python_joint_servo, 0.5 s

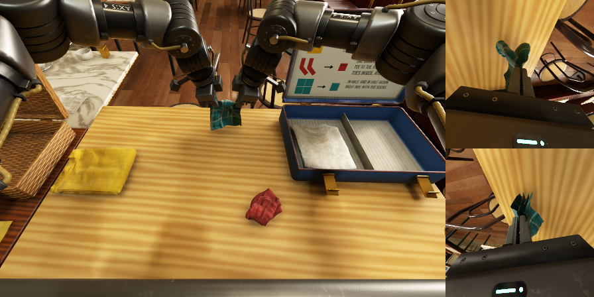R joints 101 13 -99 83 -67 -2 70, 642 -54 145, 32 21 -93, -95 3 -32, 3. L joints 109 7 -115 82 -52 8 75, 644 26 143, 30 -22 -93, 95 -3 32, 3. Torso joints 649. Base. Head 0 52. Camera 125 0 557, 61 0 -79, 0 -100 0
right.servo_j([1.771, 0.232, -1.730, 1.445, -1.174, -0.028, 1.230])
right.gripper.move(0.003)
left.servo_j([1.908, 0.130, -2.014, 1.433, -0.916, 0.133, 1.304])
left.gripper.move(0.003)
torso.move(0.649)
base.move(0.000, 0.000, 0.000)
head.move(0.001, 0.909)

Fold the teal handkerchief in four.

right.servo_j([1.751, 0.260, -1.803, 1.625, -1.024, -0.410, 1.274])
right.gripper.move(0.004)
left.servo_j([1.898, 0.174, -2.067, 1.620, -0.798, -0.283, 1.330])
left.gripper.move(0.000)
